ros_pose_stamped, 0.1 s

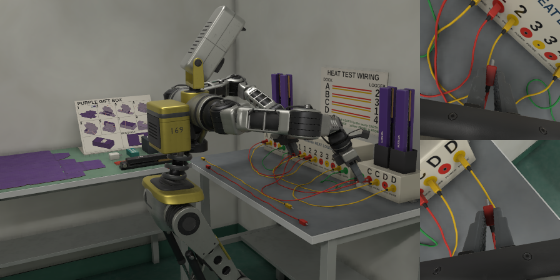R 474 -384 907, 44 -22 -87, -45 -89 0, 13. L 482 3 907, 50 11 -86, 43 -89 14, 13. Base. Camera -602 -1491 1401, 41 88 -23, 90 -43 -3
right_pose: {position: {x: 0.4741, y: -0.3842, z: 0.9069}, orientation: {x: 0.941, y: -0.223, z: 0.248, w: 0.059}}
right_gripper: {position: 0.0127}
left_pose: {position: {x: 0.4820, y: 0.0031, z: 0.9068}, orientation: {x: 0.935, y: 0.232, z: 0.268, w: 0.007}}
left_gripper: {position: 0.0128}
base: {forward: 0.0000, left: 0.0000, turn_left: 0.000}

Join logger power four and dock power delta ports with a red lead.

right_pose: {position: {x: 0.4981, y: -0.3776, z: 0.9031}, orientation: {x: 0.956, y: -0.148, z: 0.251, w: 0.040}}
right_gripper: {position: 0.0000}
left_pose: {position: {x: 0.5041, y: -0.0327, z: 0.9036}, orientation: {x: 0.949, y: 0.163, z: 0.268, w: 0.039}}
left_gripper: {position: 0.0000}
base: {forward: -0.0001, left: 0.0001, turn_left: 0.000}
